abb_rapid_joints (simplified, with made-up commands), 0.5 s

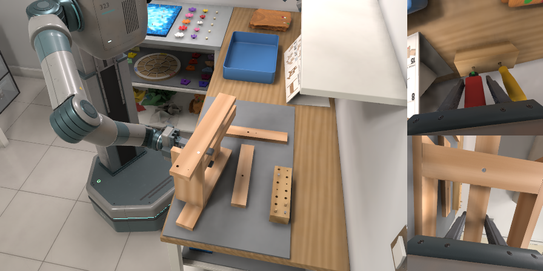R joints 82 25 -142 113 -40 -89 -135, 661 -97 949, 94 33 0, 0 0 100, 50. L joints 78 88 -115 43 -36 37 136, 421 990 920, 51 23 -83, -41 91 0, 66. Torso joints 771. Base. Camera 1176 -662 1818, -49 51 -71, 73 68 -1
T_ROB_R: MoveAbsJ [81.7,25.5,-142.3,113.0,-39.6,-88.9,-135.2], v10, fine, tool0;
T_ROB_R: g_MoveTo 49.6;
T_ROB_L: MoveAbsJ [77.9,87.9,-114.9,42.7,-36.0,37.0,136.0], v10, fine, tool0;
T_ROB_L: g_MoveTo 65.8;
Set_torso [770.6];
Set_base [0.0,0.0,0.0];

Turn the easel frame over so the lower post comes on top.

T_ROB_R: MoveAbsJ [81.8,25.5,-142.2,113.2,-39.6,-89.0,-135.3], v10, fine, tool0;
T_ROB_R: g_MoveTo 39.5;
T_ROB_L: MoveAbsJ [86.0,101.3,-102.4,60.7,-66.7,44.0,154.1], v150, fine, tool0;
Set_base [0.0,0.1,0.0];
